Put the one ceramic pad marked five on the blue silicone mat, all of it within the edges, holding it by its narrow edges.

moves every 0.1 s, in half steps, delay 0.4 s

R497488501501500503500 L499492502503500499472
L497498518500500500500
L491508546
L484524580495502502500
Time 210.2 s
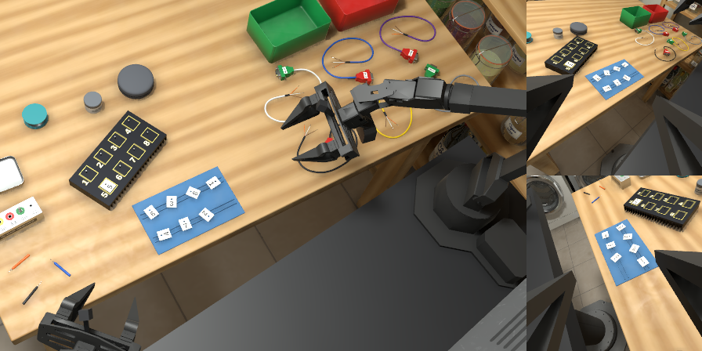C564 R549813412423559476469497595066 L475800336527547584594505467066

L475536606491504501500
L470546621487504499500
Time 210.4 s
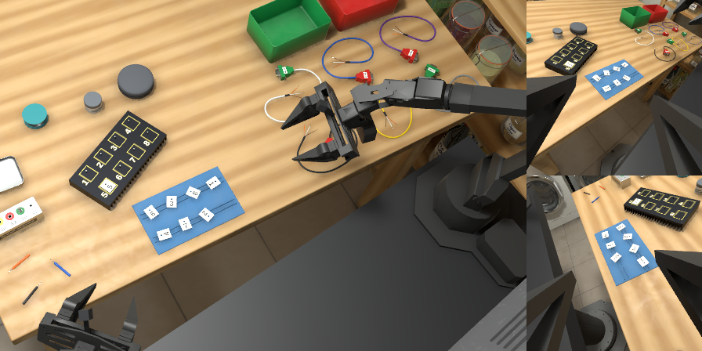C564 R549813412423559476469497595066 L475800336527546584594505467046

L467552627486504497500
L469556629486506499500
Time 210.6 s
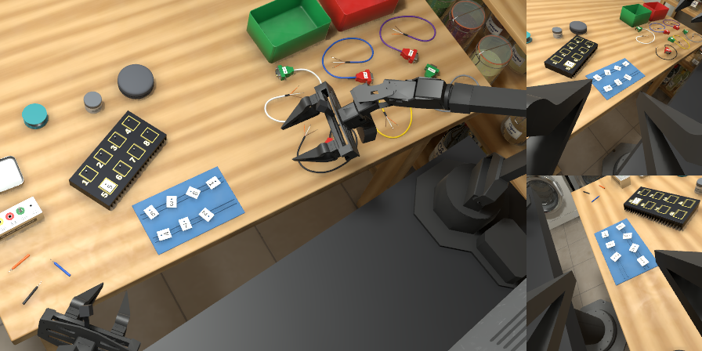C564 R549814412423559476469497595066 L475802339528548583594506465038

L470560630486508499500
L471562628485508500500
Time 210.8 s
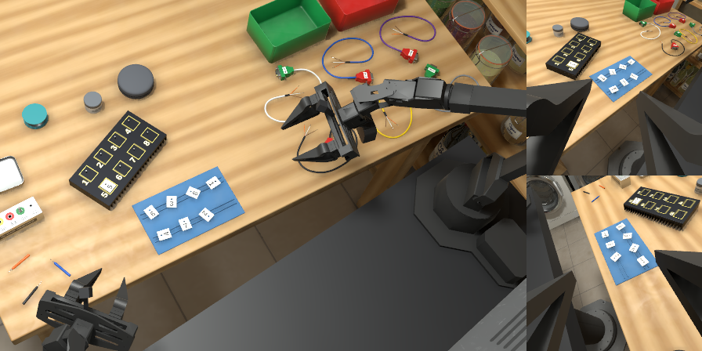C564 R549814412423559476469497595066 L474806346529551581592507462038

L472564626482508502500
L474564625484510502500
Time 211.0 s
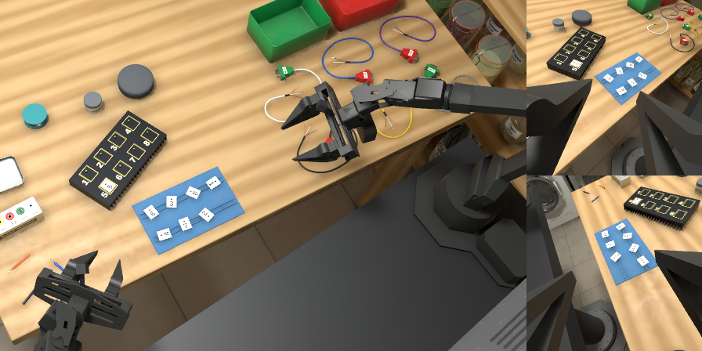C564 R549814412423559476469497595066 L472809353530553579592506461038

L474566625483512504500
L476572622485512505500
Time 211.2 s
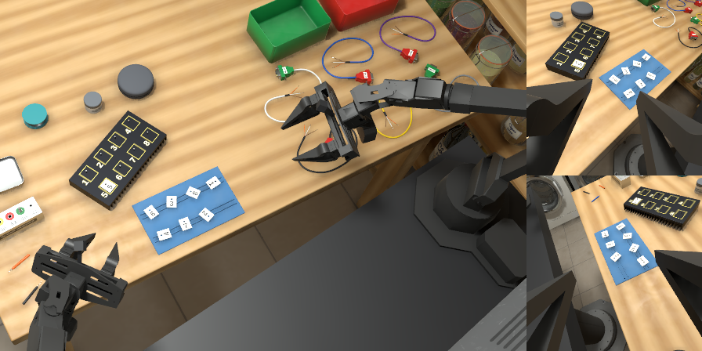C564 R549814412423559476469497595066 L470815365532558575590505457038

L477576618487510506500
L483580609489510506500
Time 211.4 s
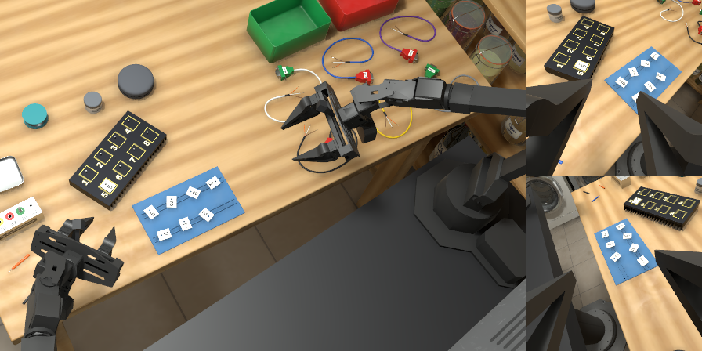C564 R549814412423559476469497595066 L468821374534562571590503455038

L489580599491510505500
L494574581494508504500
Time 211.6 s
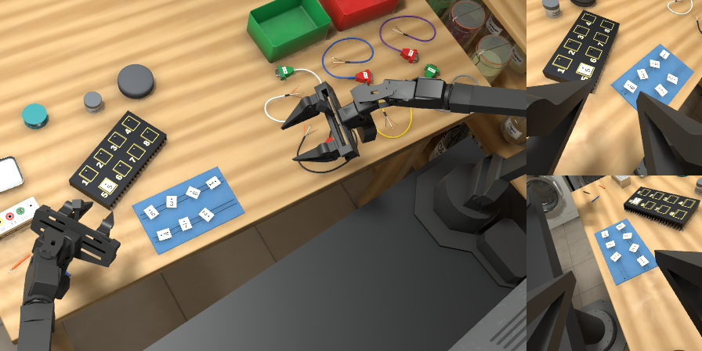C564 R549814412423559476469497595066 L466826384535566567588501452038

L499562562497504501500
L502542544
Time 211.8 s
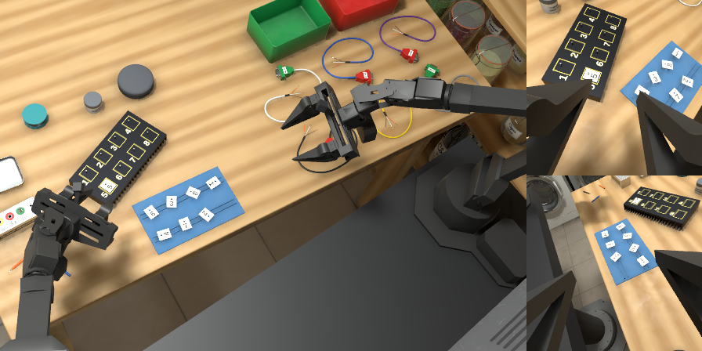C564 R549814412423559476469497595066 L465831390536568564587501450038

L502520529
hold
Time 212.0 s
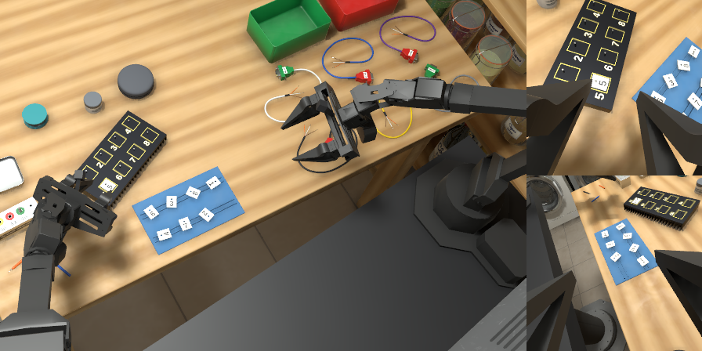C564 R549814412423559476469497595066 L464840399536572560585500448038

hold
L501486513
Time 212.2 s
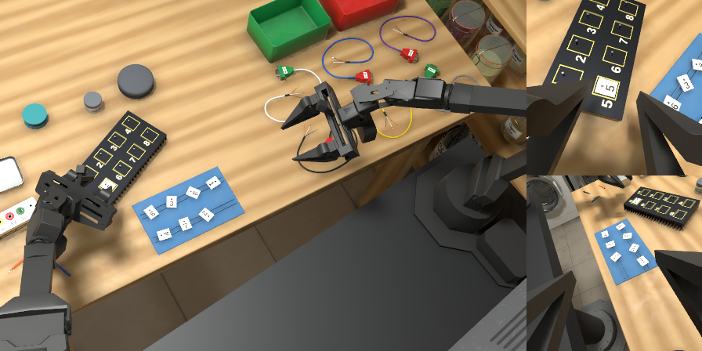C564 R549814412423559476469497595066 L463846403537573558585499447038

L509494521504502501500
L514506529504506501500
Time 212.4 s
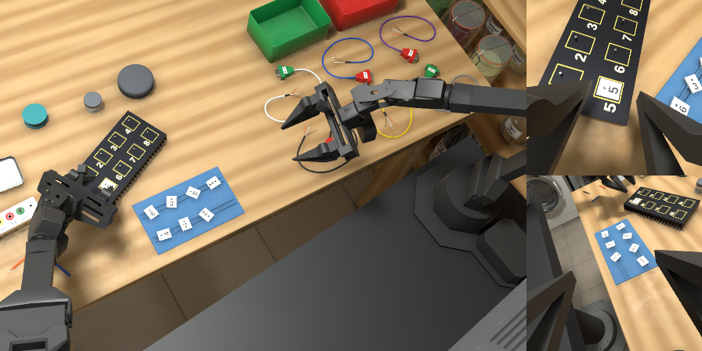C564 R549813412423559476469497595066 L464849405537573557584499446038

L515518532
L512526529502508501500
